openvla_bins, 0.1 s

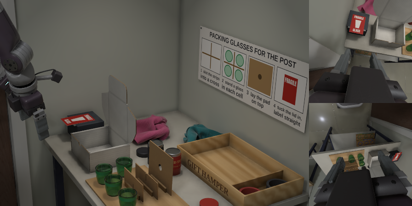R -327 59 1368, 4 77 64, -62 -48 61, 94. L -455 -18 1780, 57 59 57, 49 31 -81, 57. Base. Camera 838, 1 -93 -36

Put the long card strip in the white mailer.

129 128 129 128 128 128 255 129 128 130 128 128 128 155 147 131 124
